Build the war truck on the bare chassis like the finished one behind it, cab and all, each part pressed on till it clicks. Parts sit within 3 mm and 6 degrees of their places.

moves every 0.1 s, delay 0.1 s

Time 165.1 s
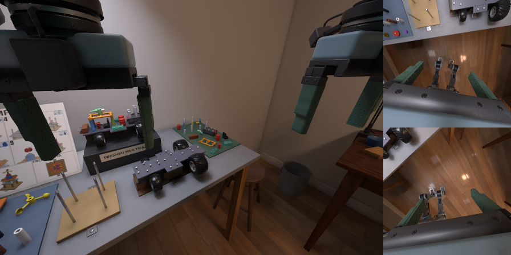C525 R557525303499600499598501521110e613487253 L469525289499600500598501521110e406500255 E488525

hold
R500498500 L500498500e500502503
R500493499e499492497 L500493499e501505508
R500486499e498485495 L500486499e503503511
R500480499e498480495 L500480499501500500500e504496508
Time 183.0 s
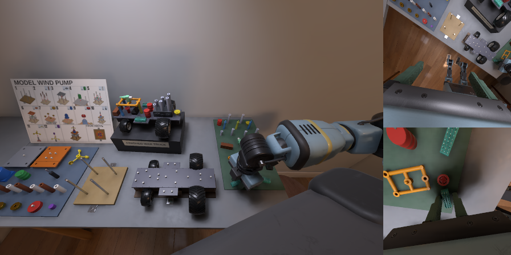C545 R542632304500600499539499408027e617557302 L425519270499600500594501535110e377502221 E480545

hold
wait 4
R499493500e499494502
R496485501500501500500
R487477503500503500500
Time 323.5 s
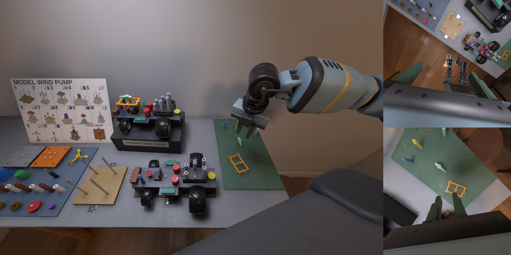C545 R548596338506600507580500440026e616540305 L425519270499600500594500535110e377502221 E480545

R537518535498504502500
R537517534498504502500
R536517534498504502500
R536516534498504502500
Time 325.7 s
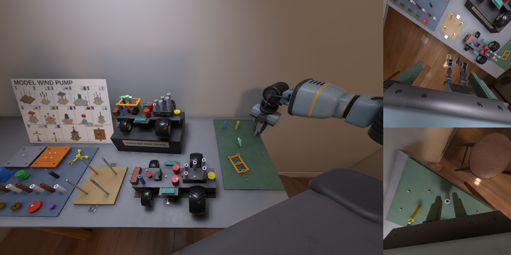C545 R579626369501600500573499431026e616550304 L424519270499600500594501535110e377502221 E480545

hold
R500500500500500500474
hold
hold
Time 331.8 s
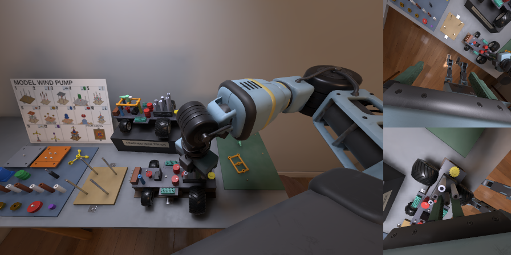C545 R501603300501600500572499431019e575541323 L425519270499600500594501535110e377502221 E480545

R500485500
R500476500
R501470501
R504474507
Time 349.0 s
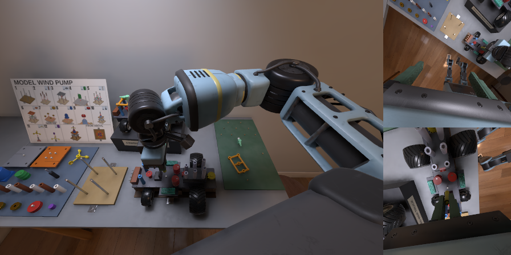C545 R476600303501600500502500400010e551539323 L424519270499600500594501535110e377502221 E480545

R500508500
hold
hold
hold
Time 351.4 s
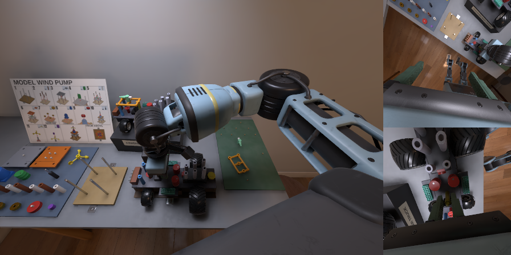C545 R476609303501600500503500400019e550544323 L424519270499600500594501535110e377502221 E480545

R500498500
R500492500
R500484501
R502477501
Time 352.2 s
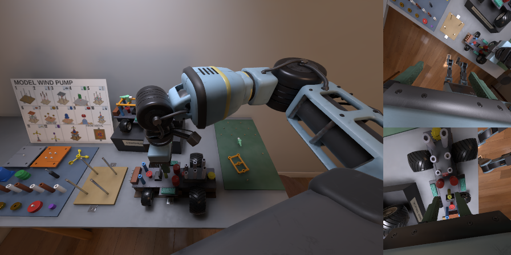C545 R481596305501600499505499400045e555538323 L424519270499600500594500535110e377502221 E480545

R546485513500495500540
R550487514500494500532
R551492515500494500500
R549502515500494500500
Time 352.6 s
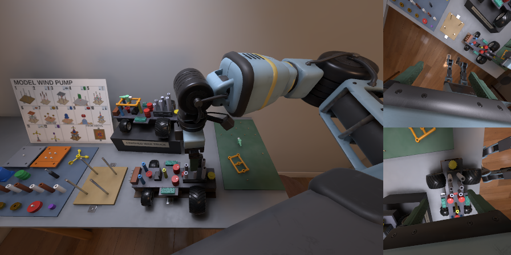C545 R501590311500600500513500401099e575534322 L424519270499600500594500535110e377502221 E480545

R547512514500495499500e546508486
R544523513500495499500e543510484
R541532512500494500500
R538537511500494500500
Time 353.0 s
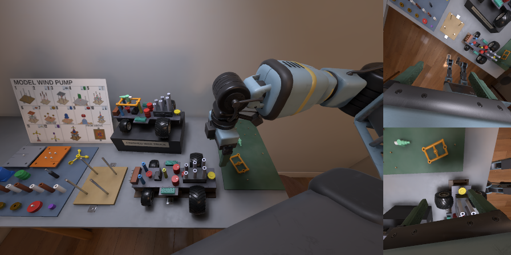C545 R521597318500600500521500402099e597538316 L424519270499600500594500535110e377502221 E480545

R537538511500495499500
R537537511500495499500
R536536511500494500500
R532533509500495500500
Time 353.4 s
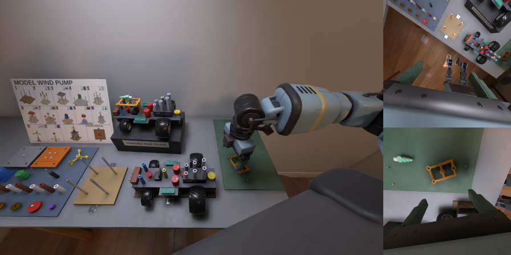C545 R538614322501600499530499405099e611546308 L424519270499600500594500535110e377502221 E480545

R526527508500496500500
R518520506
R510514503501499500500
R504507501
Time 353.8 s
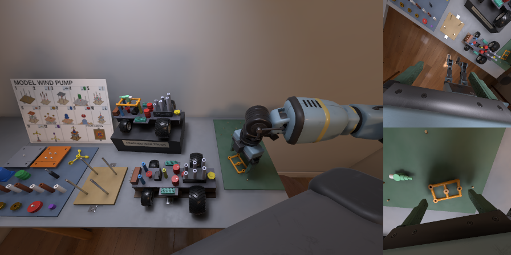C545 R548625325500600499535499406099e619550302 L424519270499600500594501535110e377502221 E480545

hold
R500500500
R500500500
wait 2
R500503500
R500507500e498499502
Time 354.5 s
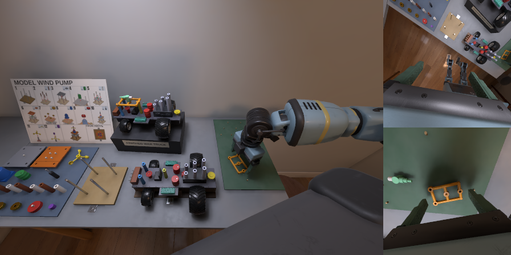C545 R548626326500600500535500406099e619550301 L424519270499600500594501535110e377502221 E480545

R500511500
R500513501500499500500
R500512500
R500508500
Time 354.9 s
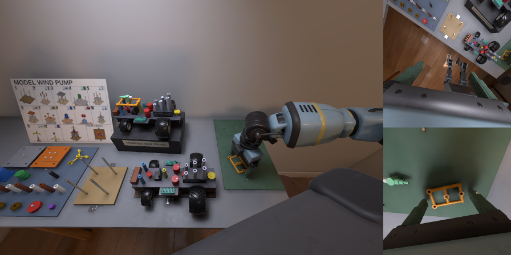C545 R548630326500600500535499406099e618551302 L424519270499600500594501535110e377502221 E480545

hold
R500501500
R500500500500500500460
R500500500500500500460
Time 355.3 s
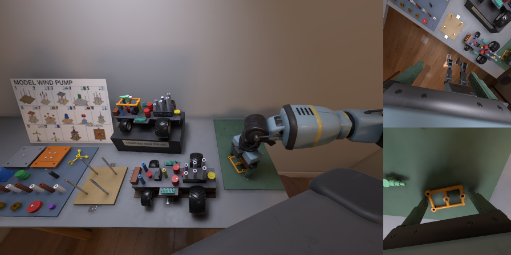C545 R548632326500600500536499407099e618551302 L424519270499600500594501535110e377502221 E480545

R500500500500500500460
R500500500500500500460
R500500500500500500490
R500500500500500500490
R500500500500500500490
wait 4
R499493500500499500500
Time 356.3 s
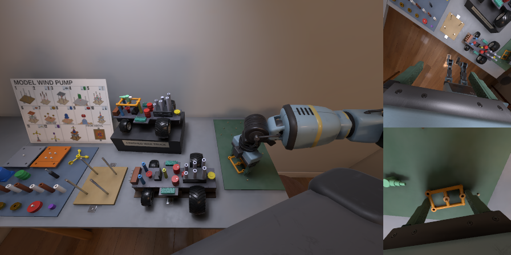C545 R548632326500600500536499407083e618551302 L424519270499600500594501535110e377502221 E480545

R496484499500497500500
R488475496500493500500
R479469494500488500500
R471464492499484500500
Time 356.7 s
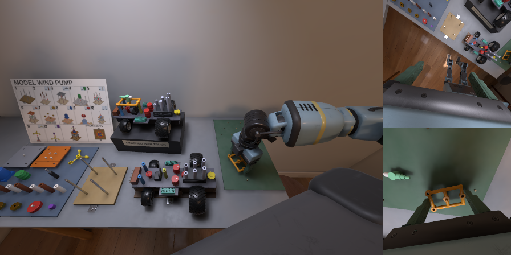C545 R546626325500600500541500409083e618550303 L424519270499600500594501535110e377502221 E480545

R466460492499482500500e476484519
R464458491500481500500
R464458490500481500500
R464460490500481500500
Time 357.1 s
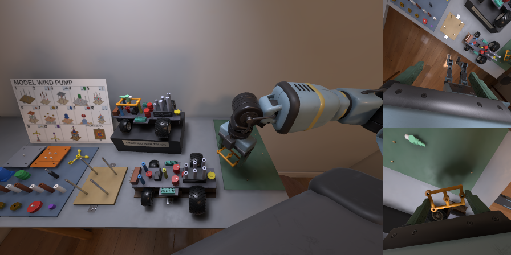C545 R532608321500600500563499423083e608543310 L425519270499600500594501535110e377502221 E480545

R463462490500481500500
R458469489500481500500e460482517
R452477488500481500500e453485517
R448488487500481500500e448491515
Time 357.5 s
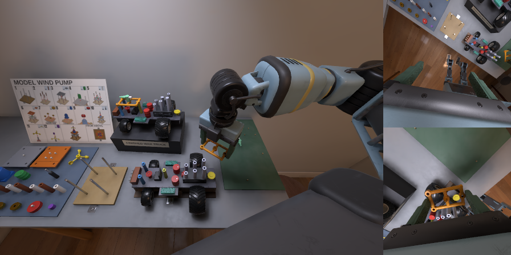C545 R518593317501600500581499441083e593536318 L424519270499600500594501535110e377502221 E480545

R448496487500482501500e446495511
R453501488500483501500
R458506488499484500500
R456509489500484501500
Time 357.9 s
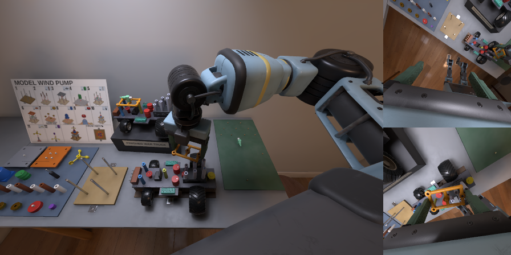C545 R493590311501600500595499469083e570534323 L424520270499600500594501535110e377502221 E480545

R453513489500484501500
R456514489500485500500
R464513490500487500500
R477512494501491501500
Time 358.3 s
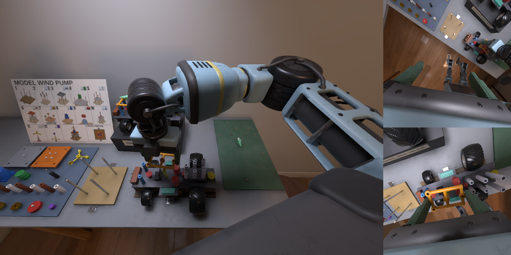C545 R474595305501600499600499493083e550537323 L424519270499600500594501535110e377502221 E480545

R489512497500495501500
R496507499
hold
hold
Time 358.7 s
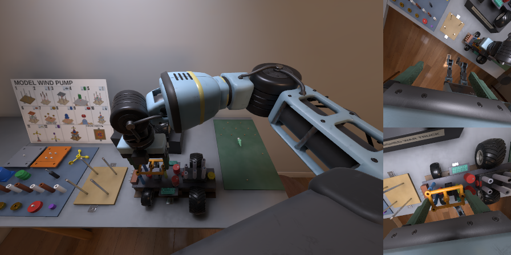C545 R467599303500600499600500502083e543540321 L424519270499600500594501535110e377502221 E480545

hold
hold
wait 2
R500503500501499500500
R500507500
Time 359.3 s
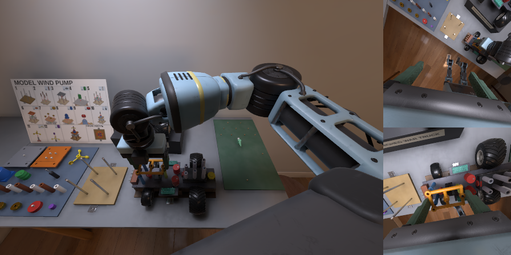C545 R467599303500600499600500502083e543540321 L424519270499600500594501535110e377502221 E480545

R500508500
R501508501
R501509501
R502513501e500503500
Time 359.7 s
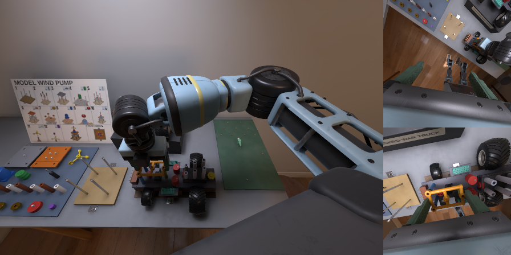C545 R467602303500600500600500503083e543541322 L424519270499600500594501535110e377502221 E480545

R503513501
R504515501
R504516501
hold
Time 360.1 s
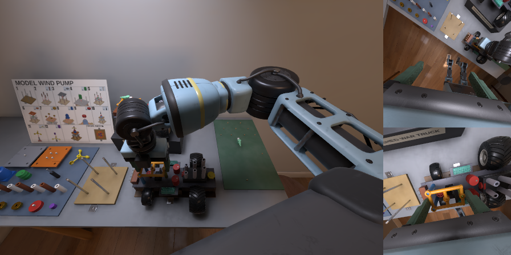C545 R467604304499600500600501503084e543542322 L424520270499600500594501535110e376502222 E480545

hold
hold
R503508501
R501502500500500498510
R501501500500500498508
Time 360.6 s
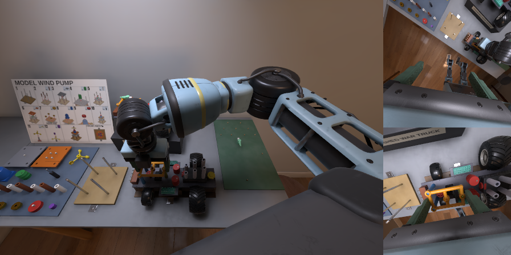C545 R467604304498600500600502503083e544542322 L424520270499600500594501535110e377502222 E480545

hold
hold
R500498500500500499500
R500491500
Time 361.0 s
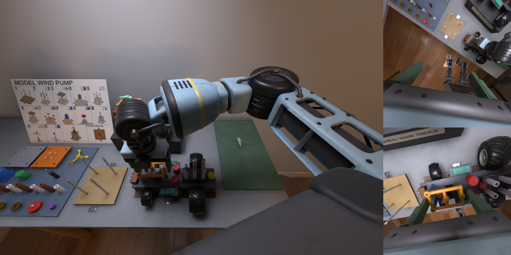C545 R467604303500600500600500503091e543542322 L424519270499600500594501535110e377502221 E480545

R501485501
R506483503
R513485507500500500460
R524489514500500500460
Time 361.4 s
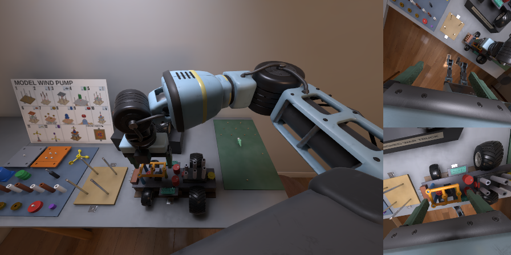C545 R469598304500600500600500503091e544539322 L424519270499600500594501535110e377502221 E480545

R534494519500500500460
R537497521499500500460
R536500520499500500471
R537506521
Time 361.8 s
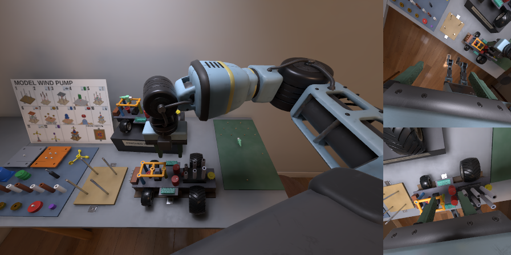C545 R483595313500600499600500503051e558538324 L424519270499600500594501535110e377502221 E480545

R540511523e541504498
R543515525e542504495
R546515526
R547516527
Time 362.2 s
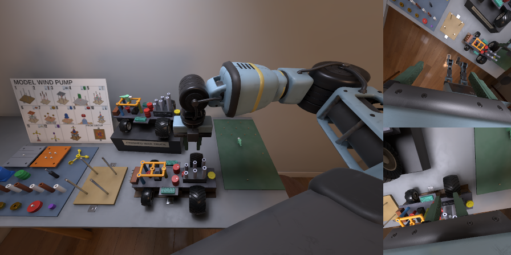C545 R501600323500600499600500503029e577540323 L424519270499600500594500535110e377502221 E480545

R547518527
R546517527
R546518526
R546520526e529505486
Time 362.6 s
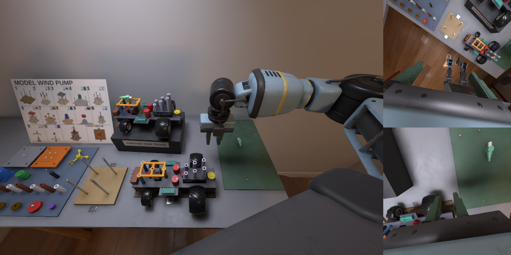C545 R521608335500600499600500503029e595544317 L424520270499600500594501535110e377502221 E480545

R545521526e526504486
R544521526501500500500e523507486
R543521526e520507487
R540520523e516505489
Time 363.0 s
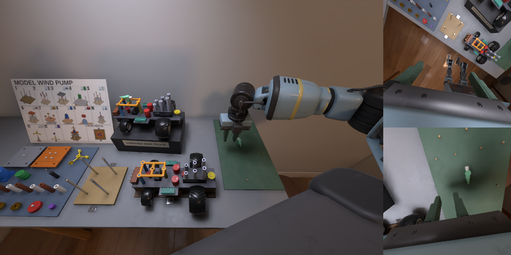C545 R541617347500600499600500503029e607547311 L424519270499600500594500535110e377502221 E480545

R533517519
R524511514
R515507509
R507503504
